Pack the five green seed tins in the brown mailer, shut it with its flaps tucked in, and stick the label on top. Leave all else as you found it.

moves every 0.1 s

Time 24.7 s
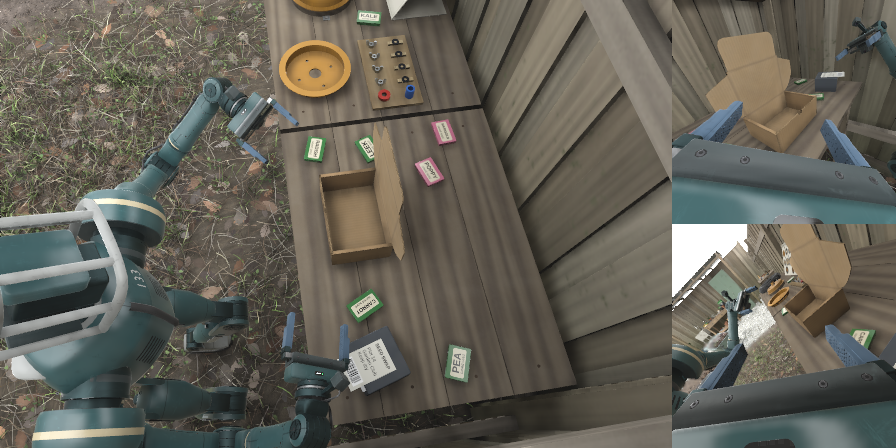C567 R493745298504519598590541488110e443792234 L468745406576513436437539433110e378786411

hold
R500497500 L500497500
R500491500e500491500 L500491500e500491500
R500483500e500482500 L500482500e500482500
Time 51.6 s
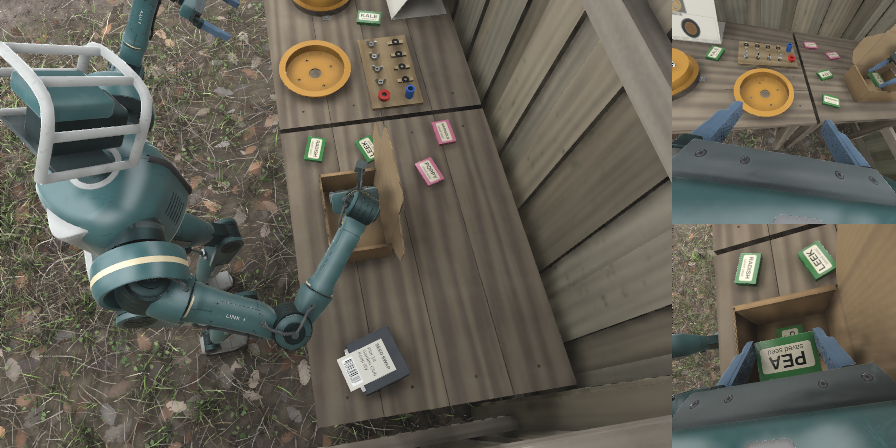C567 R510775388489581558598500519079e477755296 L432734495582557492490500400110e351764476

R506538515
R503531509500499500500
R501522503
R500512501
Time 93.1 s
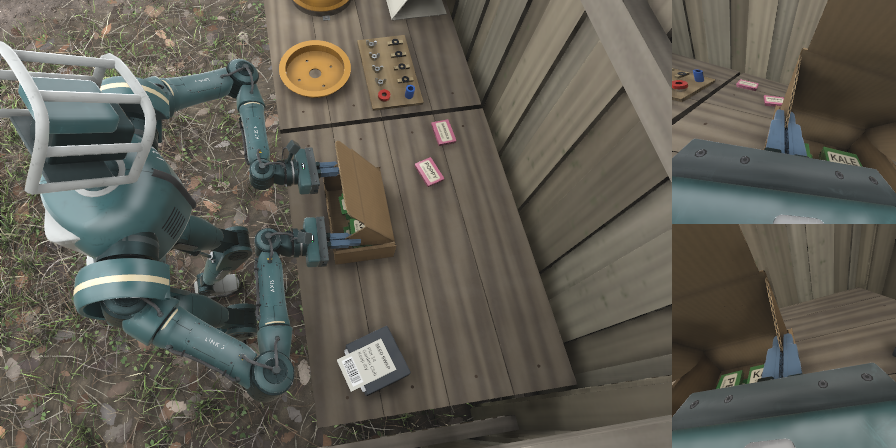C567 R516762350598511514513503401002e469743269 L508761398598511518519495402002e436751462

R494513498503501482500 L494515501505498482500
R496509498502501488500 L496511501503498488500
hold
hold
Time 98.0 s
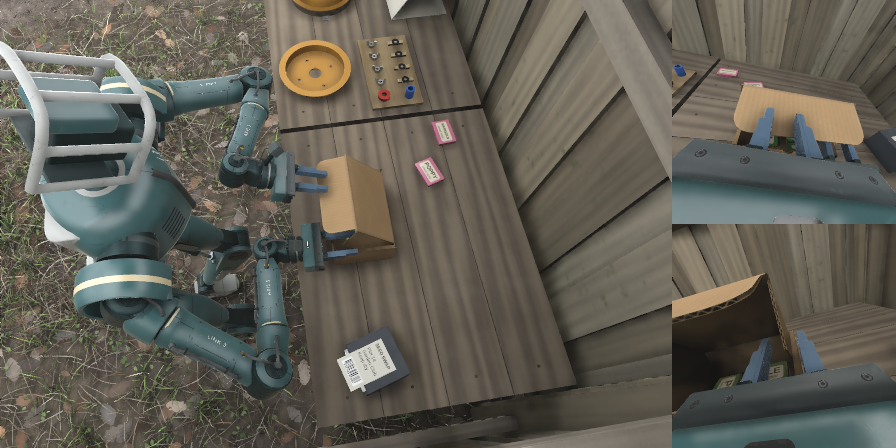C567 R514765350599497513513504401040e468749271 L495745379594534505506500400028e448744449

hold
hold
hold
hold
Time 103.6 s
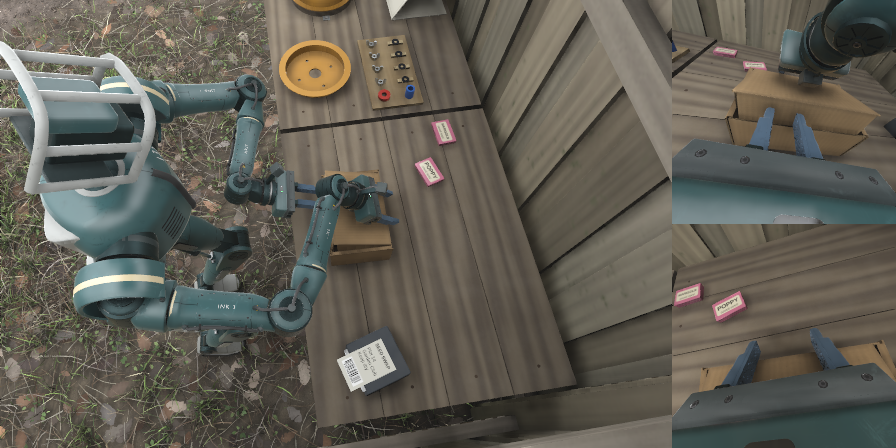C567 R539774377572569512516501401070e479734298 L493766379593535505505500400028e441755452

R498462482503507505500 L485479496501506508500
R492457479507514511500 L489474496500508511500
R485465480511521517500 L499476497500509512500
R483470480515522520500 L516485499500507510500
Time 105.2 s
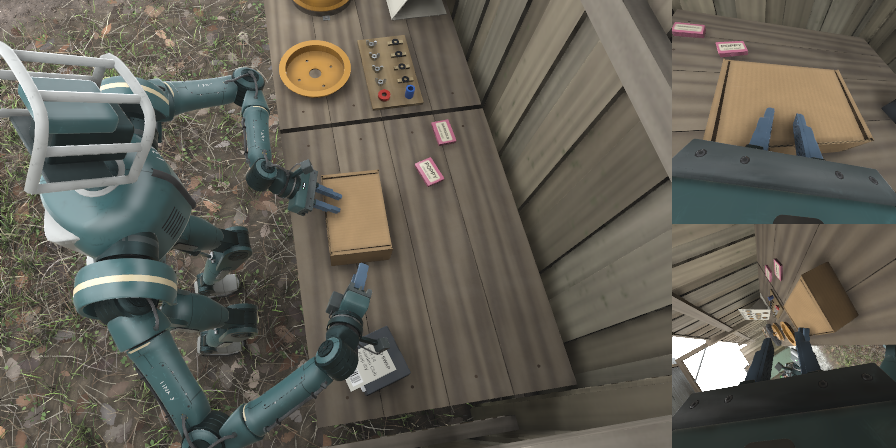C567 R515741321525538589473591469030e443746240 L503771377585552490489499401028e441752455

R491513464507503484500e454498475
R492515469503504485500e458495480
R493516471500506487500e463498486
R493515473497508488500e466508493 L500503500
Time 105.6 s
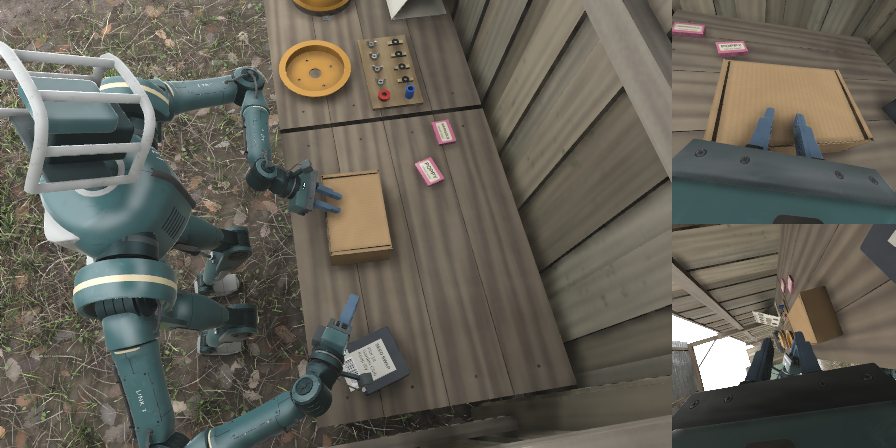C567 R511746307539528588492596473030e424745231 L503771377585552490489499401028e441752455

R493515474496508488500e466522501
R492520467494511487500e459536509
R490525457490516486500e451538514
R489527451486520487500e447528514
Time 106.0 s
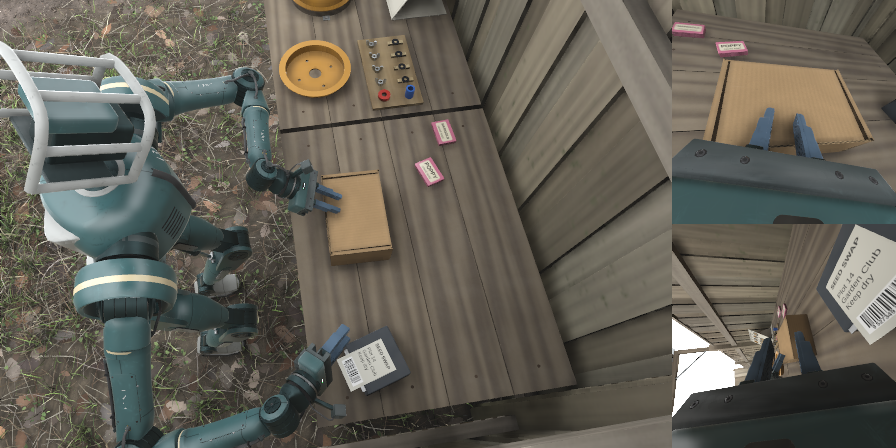C567 R507755291562527574506592462030e406758233 L503771377585552490489499401028e441752455

R489527451484522488500e448517514
R489528451483523491500
R490527452483522493500
R493517469489514496500
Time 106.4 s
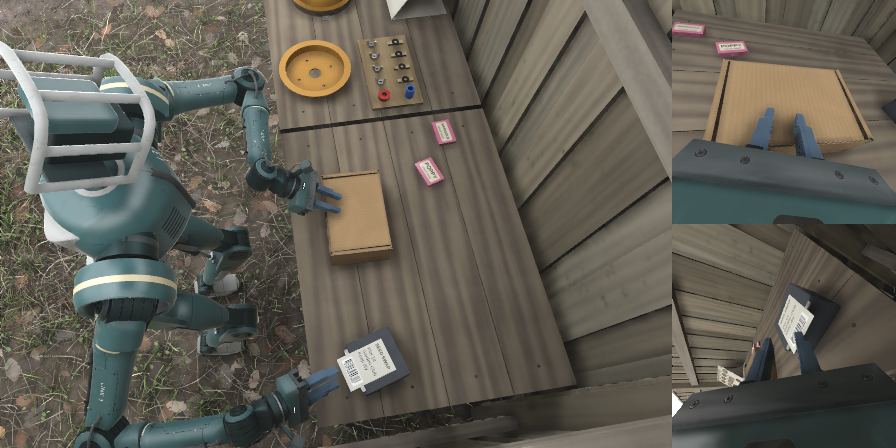C567 R503766270585531543502579439030e384763240 L503771377585552490489499401028e441752455

R498506490496505498500
hold
hold
hold
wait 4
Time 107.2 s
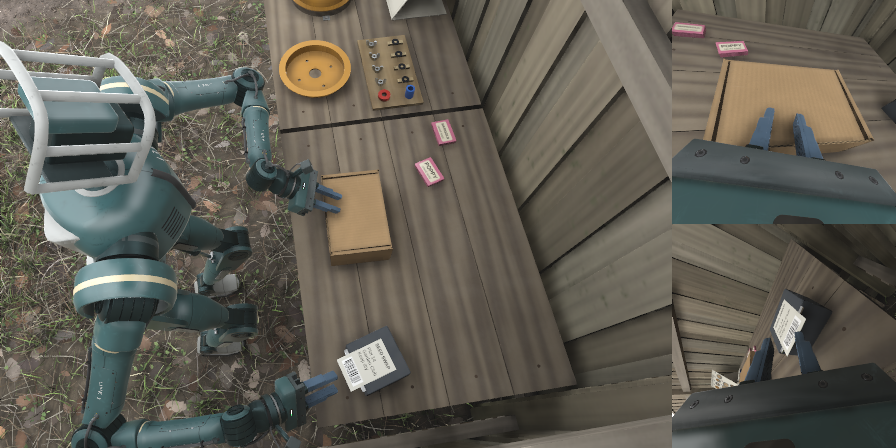C567 R503767269586531541501579438030e382764241 L503771377585552491489499401028e441752455

R500504502509503502500 L503488503501501502500
R500508503518505504500 L506476506501503503500
R500509502521505505500 L514477514501506504500
R500509502522505504500 L521488522502510507500
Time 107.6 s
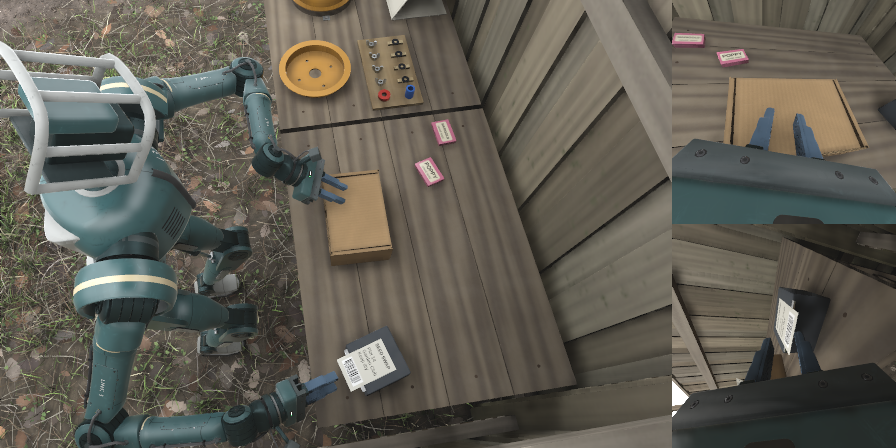C567 R503770270587525542493592461030e381768244 L508763381581557486482501402028e441746459

R500509503521505504500 L524493526502512508500
R500509503520505504500e497508509 L524493527501513507500
R505508504517504504500e502506505 L524493527501513507500
R511506506513503503500 L522494525501512507500
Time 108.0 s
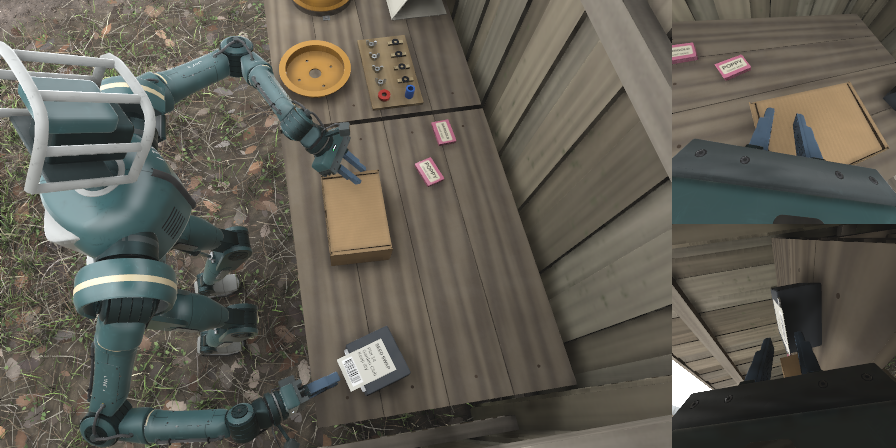C567 R504773272589518543485598488030e380772248 L518761393570566473463501407028e437737468

R516504507507502502500 L513497515
R517503508 L504499504500502501500
R511501505 L500500499
hold
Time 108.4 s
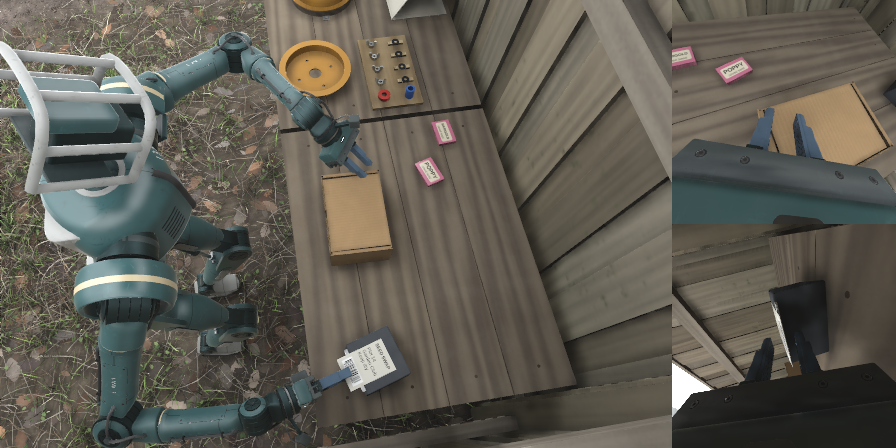C567 R510774275589518542484598493030e386773247 L521760396567568470459500409028e436734469

hold
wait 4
L499501499
hold
L500500500
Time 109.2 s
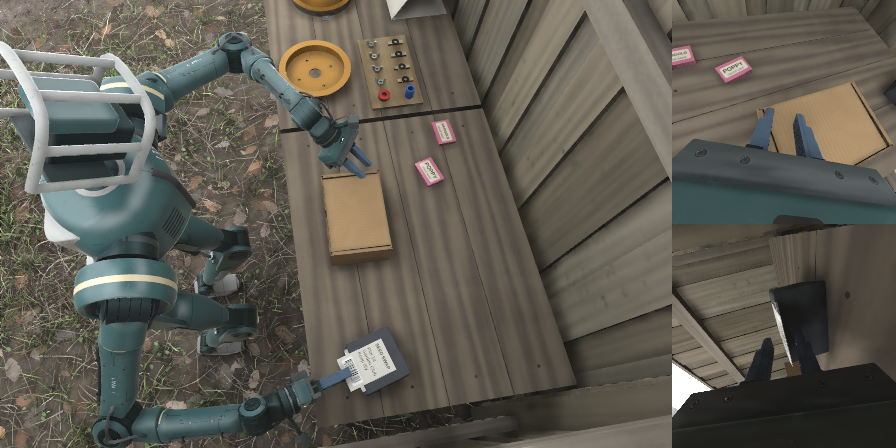C567 R510774275589518542484598492030e386773247 L520760395567568470460500409028e436735469

hold
hold
R500500500500500500470
hold
hold
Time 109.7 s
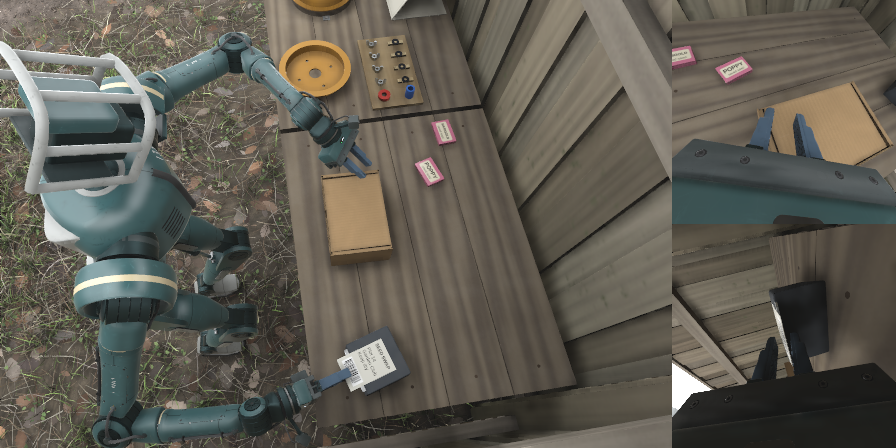C567 R510774275589518542484598492014e386773247 L520760395567568470460500409028e436735469

hold
hold
hold
R499496500
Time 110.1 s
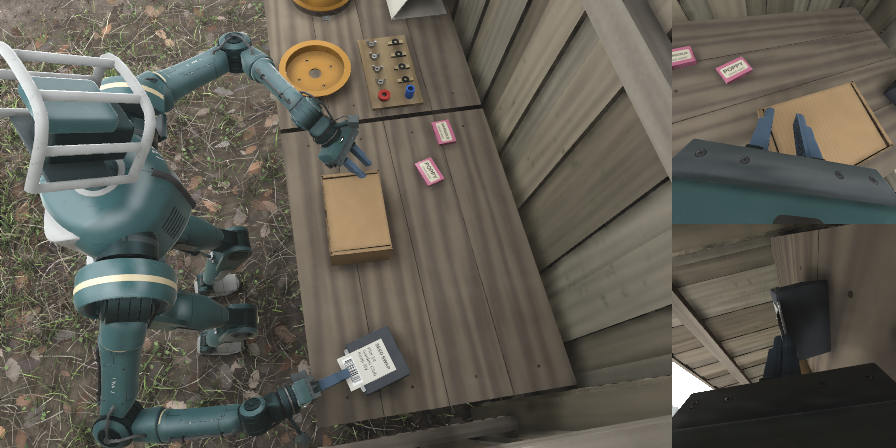C567 R510774275589517542485599493000e386773247 L520760395567568470460500409028e436734469

R498484499
R497470499
R496462500
R499465511500500501500
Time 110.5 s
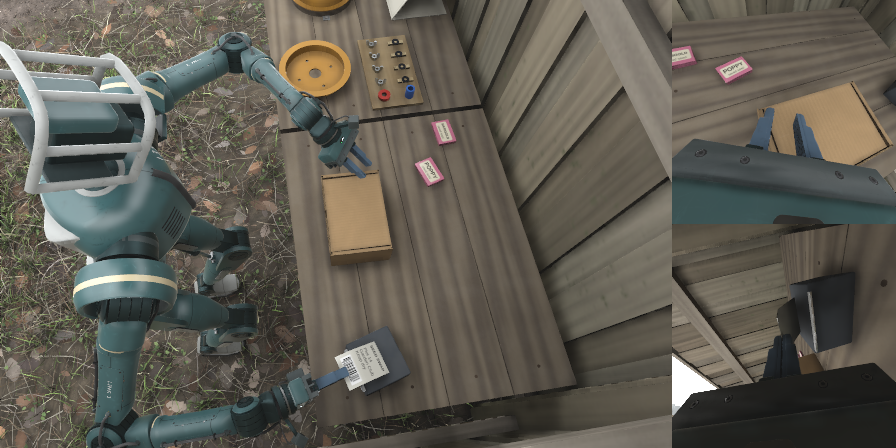C567 R509760275589518542484598492000e387768243 L520760395567568470460500409028e436735469

R504475530500499502500
R508486544499499504500e529507500
R511494548498501507500e539517509
R512497549498502509500e548518513
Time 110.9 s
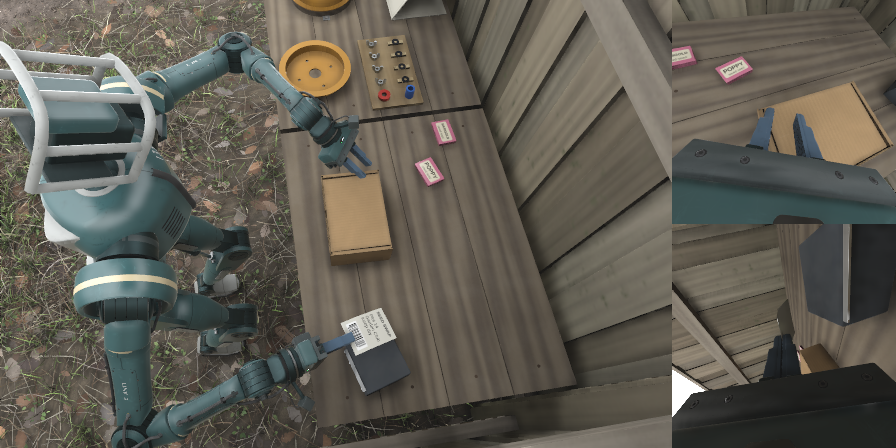C567 R512755294587526542476597490000e399770242 L520760395567568470460500409028e436734469

R512498549498503511500e555515516
R511498549498504511500e559513522
R510498549499506510500e559512530
R507499550499506507500e553513539
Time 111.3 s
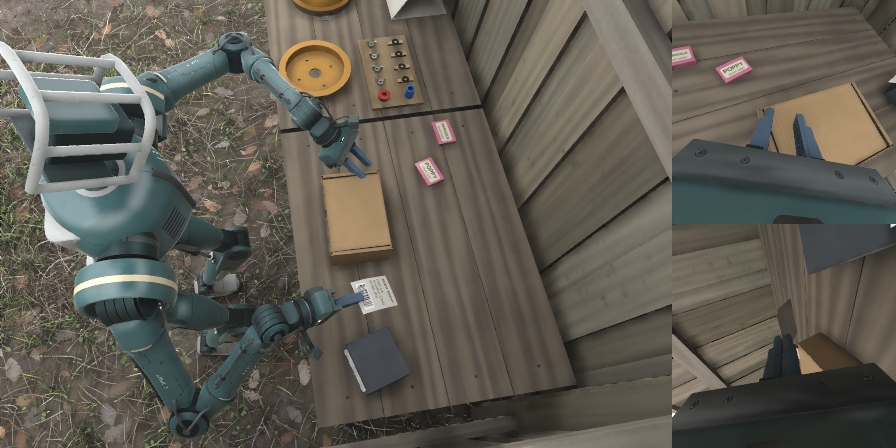C567 R517754316585540534461592491000e424776252 L520760395567568470460500409028e436735469

R504499550500506504500e542514546
R500500551501506500500e529515549
R496501551501506497500e517516549
R494502550501506494500e509516549
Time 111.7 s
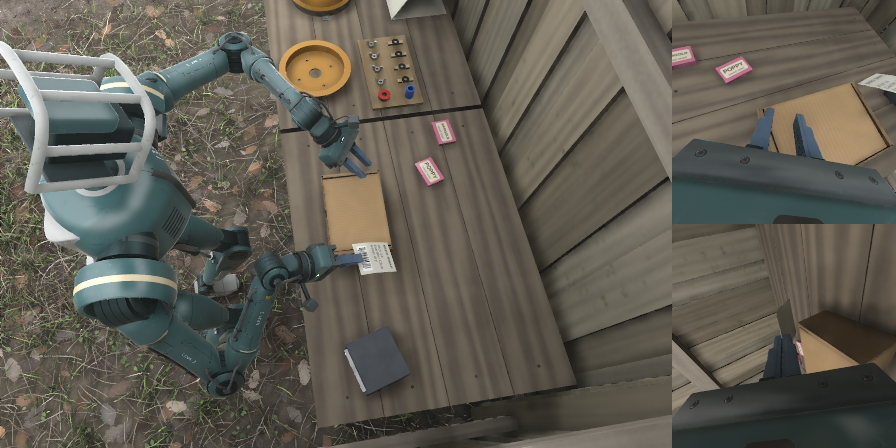C567 R516754338588538527461592496000e438783274 L520760395567568470460500409028e436734469

R492502549500506492500e502514547
R490503549499506492500 L500500500
R489502549499505492500
R488503548498505492500
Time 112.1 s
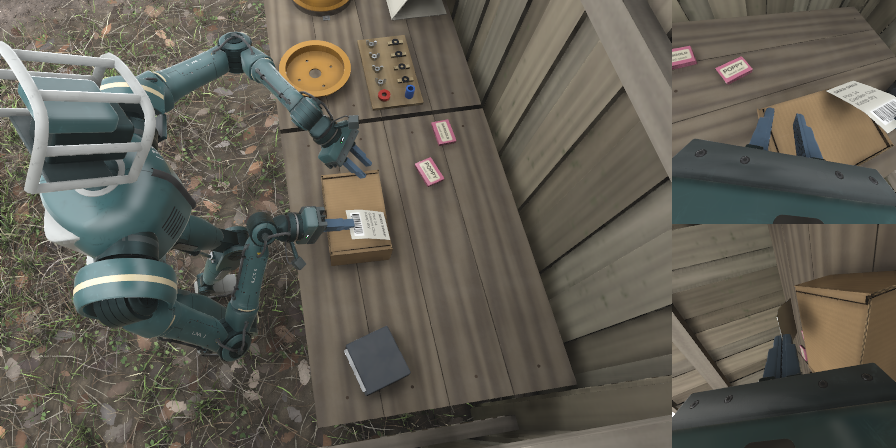C567 R511755360594527519472596498000e438788294 L520760395567568470460500409028e436734469

R488503548498505492500
R491502537498504494500
R496500517499502497500
hold
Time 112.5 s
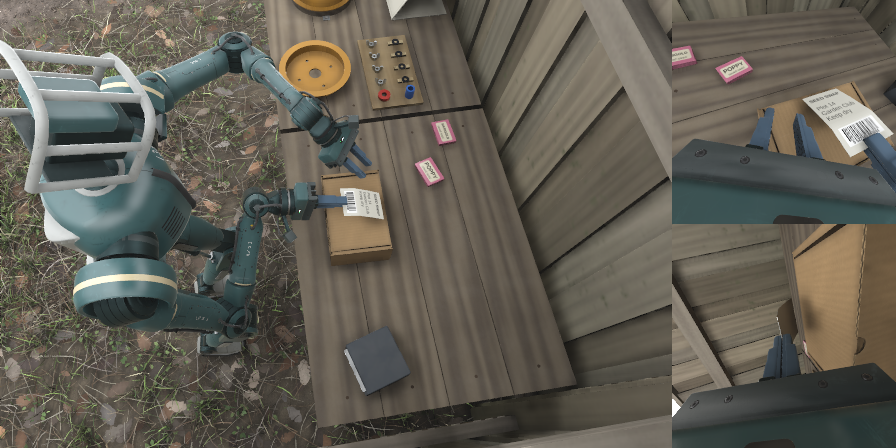C567 R508756373597521513479598497000e437789308 L520760395567568470460500409028e436734469

R500501499
hold
R499505500 L501501494
R498514499 L504501484
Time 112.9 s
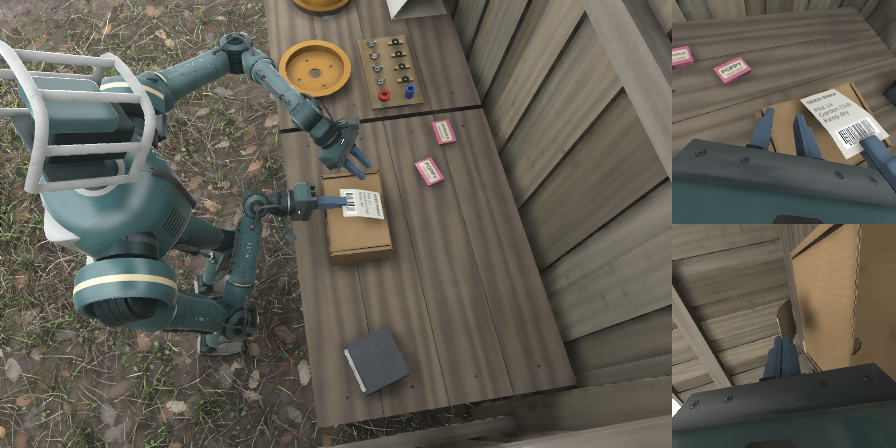C567 R507757373597521514479598497000e436789307 L521761393567568470459500409028e437735468

R497521498 L506502477
R497521499 L506502475
R496518500 L506504476
R495516499 L505507476
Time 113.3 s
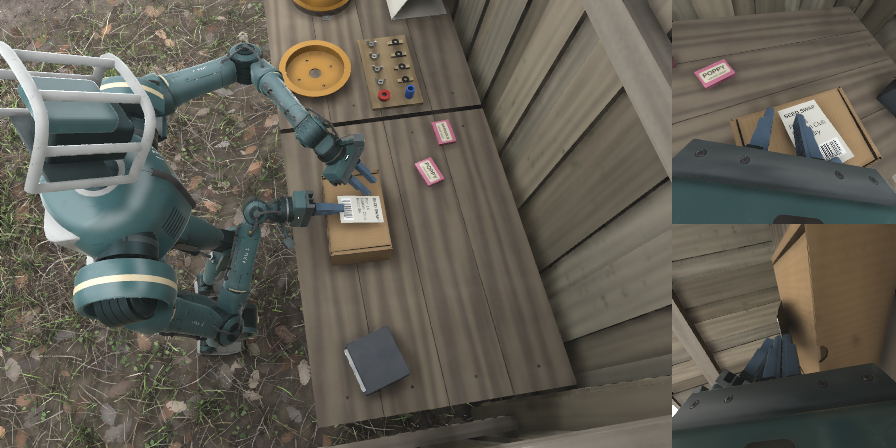C567 R506766372597521514479598498000e432791303 L524762383567568470460500409028e443736461

R496512499 L504510477
R498505500 L503514479
L502517485
R500500500 L501520493
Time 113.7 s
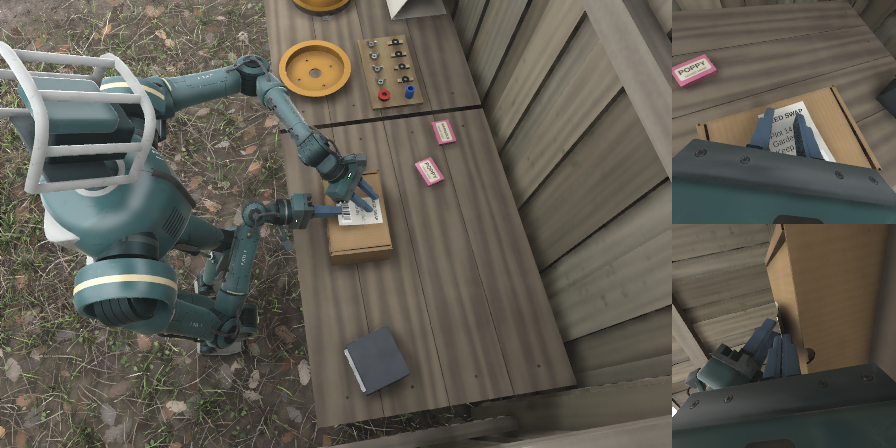C567 R505768372597521514479598497000e430792302 L525769375567568470460500409028e447739454

L500516499
hold
L499505501501500501500
hold
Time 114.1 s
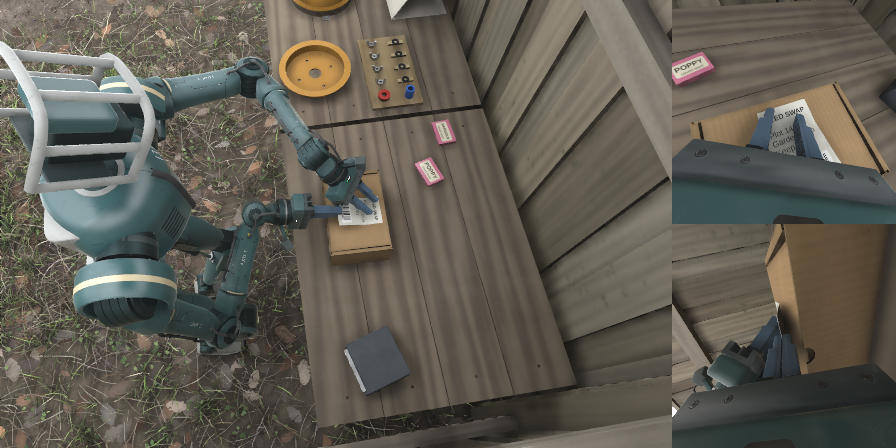C567 R505768372597521514479598498000e430792302 L525770375568567470460500409028e447741454

hold
R500498500500500500512
R500496500
R500496500
R498498499
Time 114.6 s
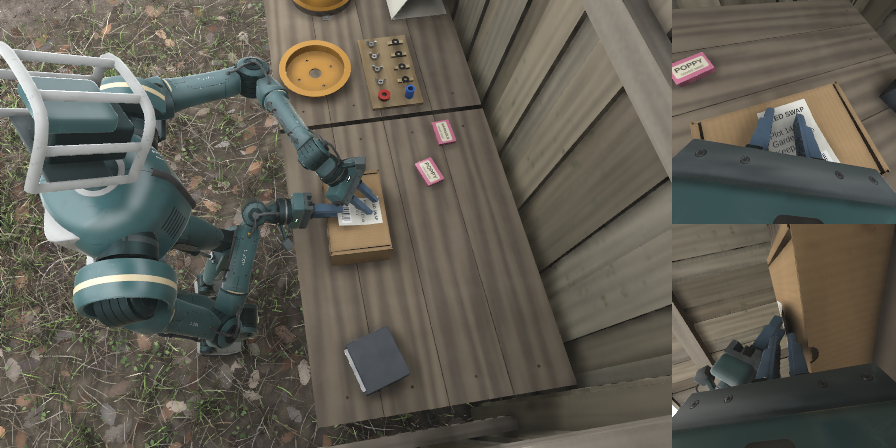C567 R505767372597521514479598497012e431792302 L525770375568567470460500409028e447741454

R488499498
R478500494
R479501479
R483501463 L500504500
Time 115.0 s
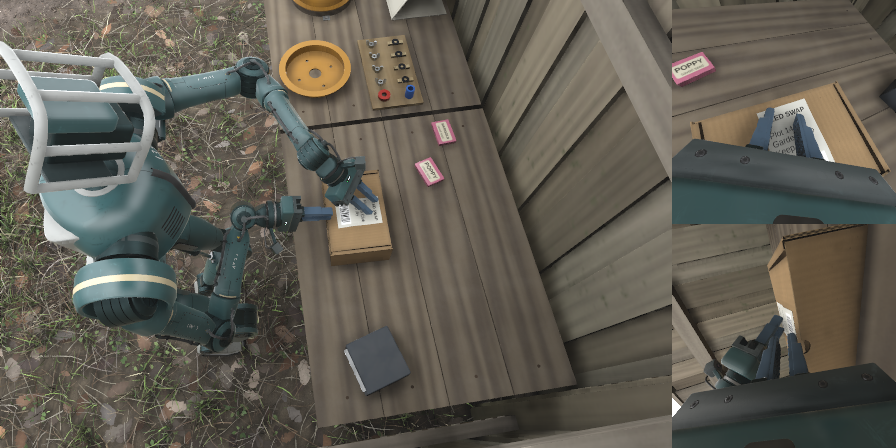C567 R498767368597521514479598498012e426793298 L525770375568567470459500409028e447741454

R487500452 L499498499
R490500453e488495451 L496493499
R495500471 L485492496
R499499491 L475497494
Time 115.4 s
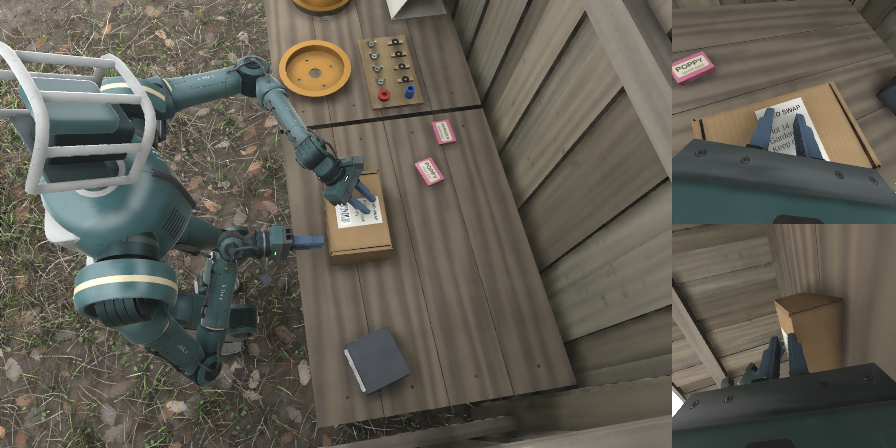C567 R493767350597521514479598497012e421792280 L522768374567568470459500409028e447740454

L481506496
L492513499
L498510499
R500501500 L499503500
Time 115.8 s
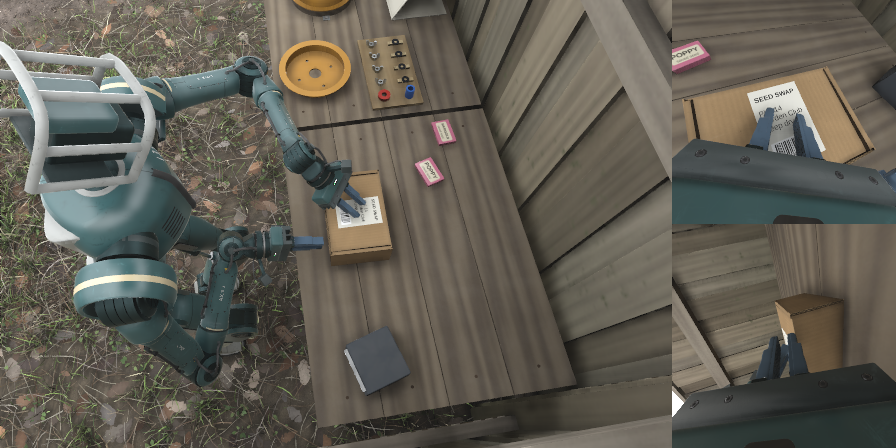C567 R493767350597521514479598498012e421792280 L517771373568568471460500408028e445742456

L499498499
L497492499
L485491498
L475497497e495504505
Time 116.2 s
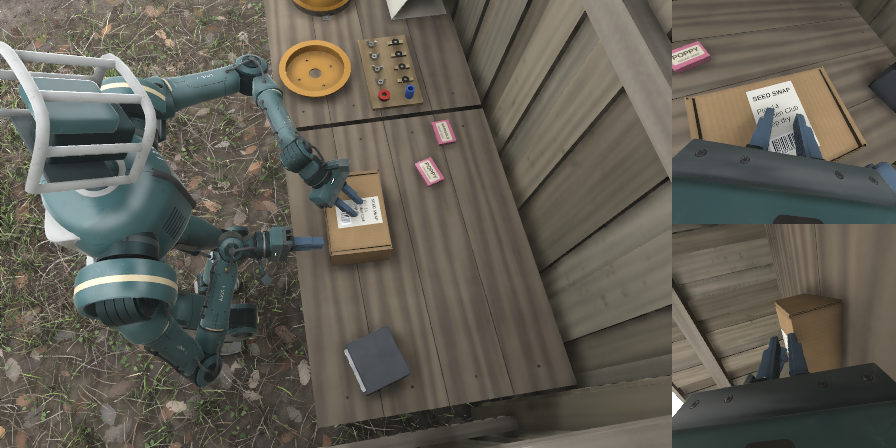C567 R494767350597521514479598498012e421792280 L513768372567568470460500409028e445741456

L481507497e495509502
L493512499
L499510500
R500500500 L500502500
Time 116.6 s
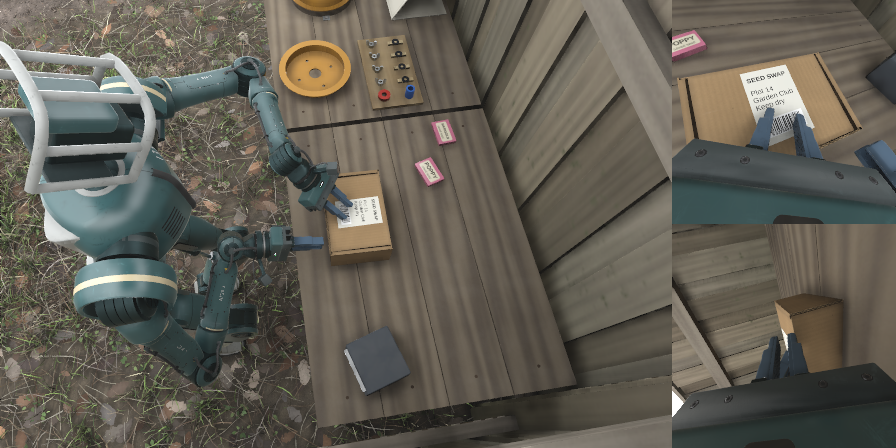C567 R493767350597521514479598498012e421792280 L508771371568568470460500408028e443744457

L499492500
L498481500
L499483499
hold
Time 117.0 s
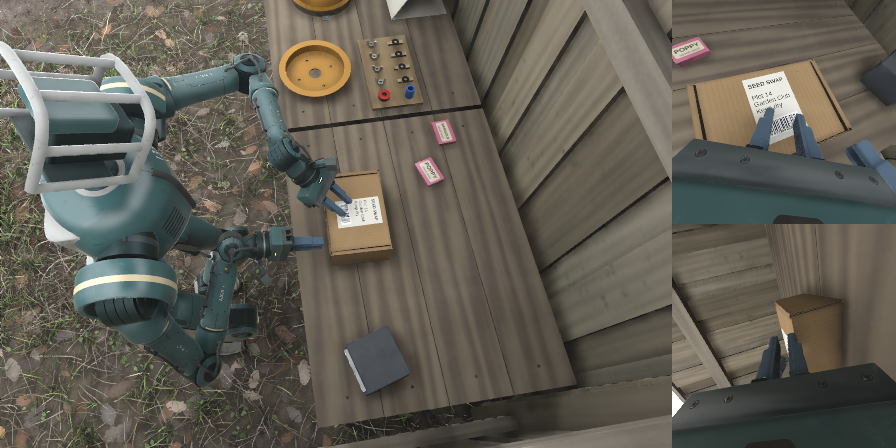C567 R493767350597521514479598498012e421792280 L508766371567568470460500409028e444741457

hold
hold
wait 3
R500501499
hold
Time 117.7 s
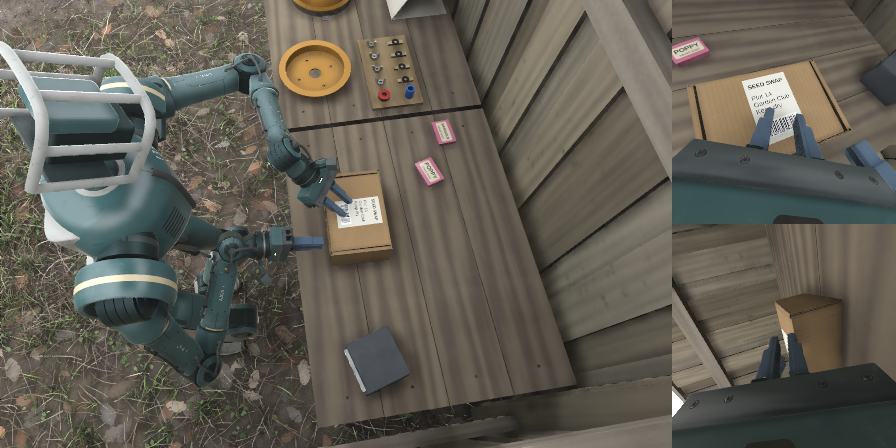C567 R494767350597521514479598498012e421792280 L508766371567568470460500409028e445741457

hold
hold
R502481503499500500540 L495485508500499499540
R504463506500500500540 L490472517499497498540
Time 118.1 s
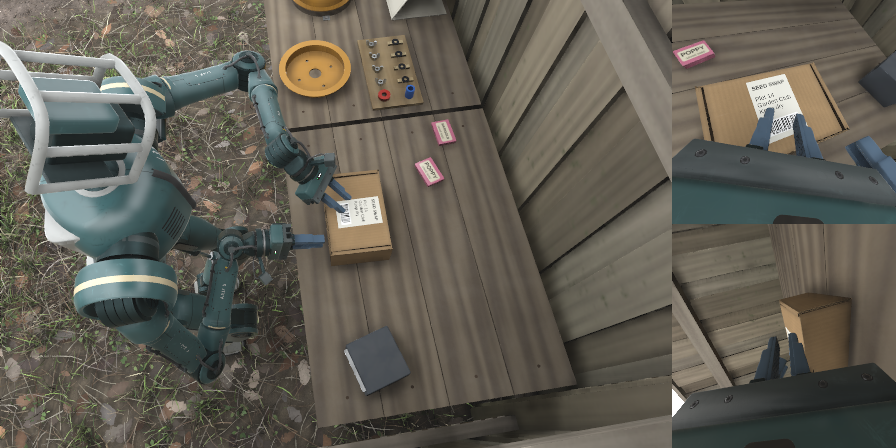C567 R494761350597521513479598497019e422792282 L506761374568567471461500408032e444739458

R505457507500500500540 L483475526498495497540
R505461506500500500540 L479484533499493496533
R502476504500500500538 L477488537499492495500
L477488538498492495500
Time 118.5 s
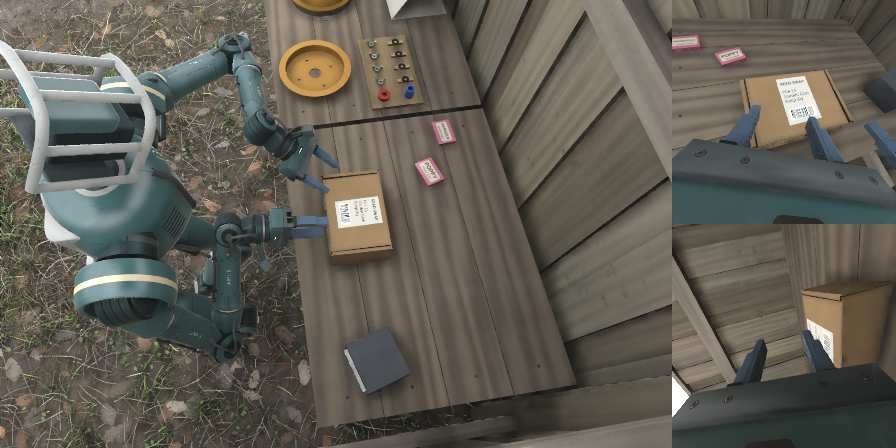C567 R495748353597521514479598497055e432791294 L497754389575562477471500404068e435736469

L477488538498492495500
L478489535499493496500
L487493521500496497500
L496498506500498499500
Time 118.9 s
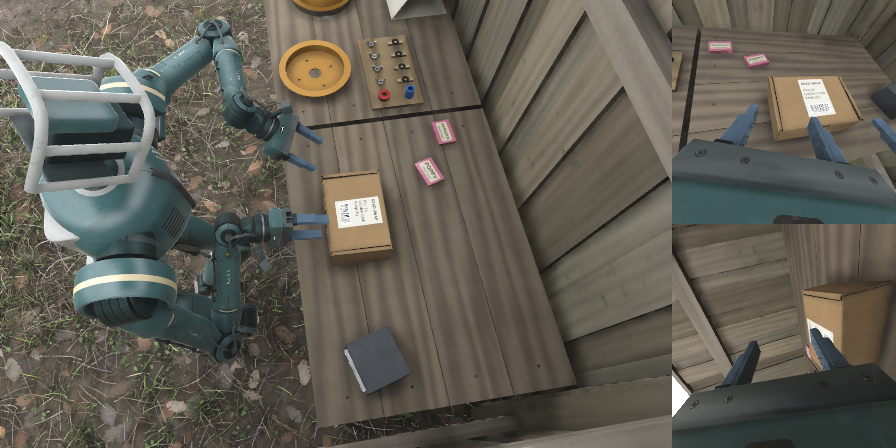C567 R495748352597521513479598497070e432791294 L489750401580557483479500402070e422734480

hold
hold
hold
hold
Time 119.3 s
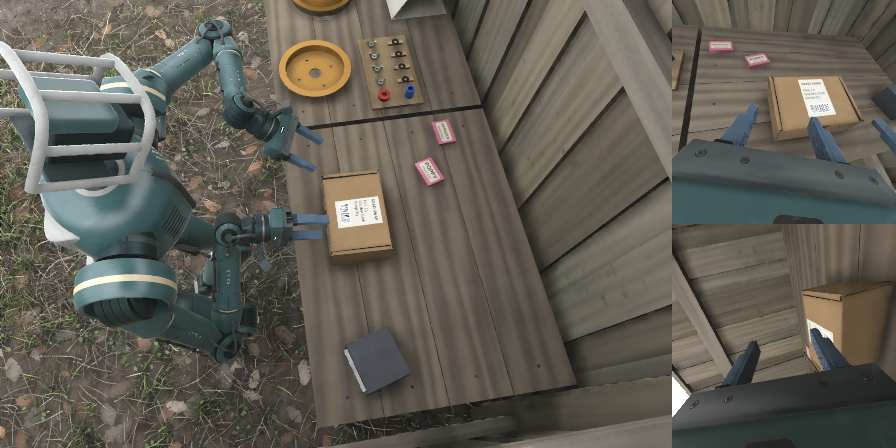C567 R495748352597521513479598497070e432791294 L489750400580557483480500402070e422734479

hold
hold
hold
hold
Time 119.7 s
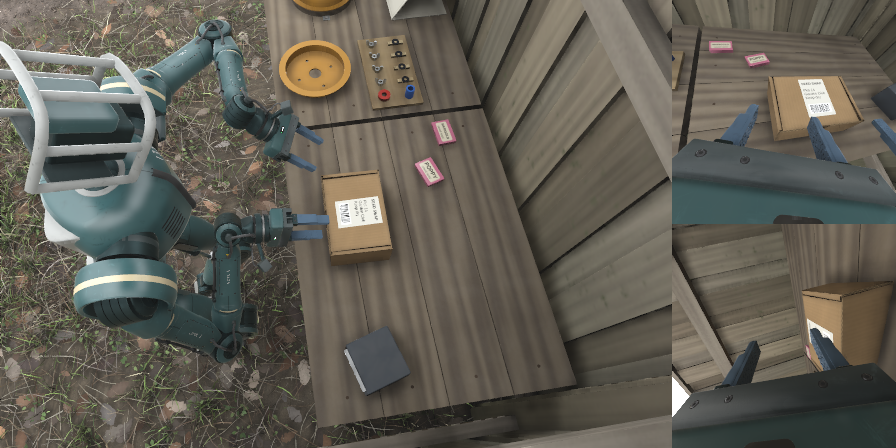C567 R495748352597521513479598497070e432791294 L490750400580557483480500402070e422734479

done
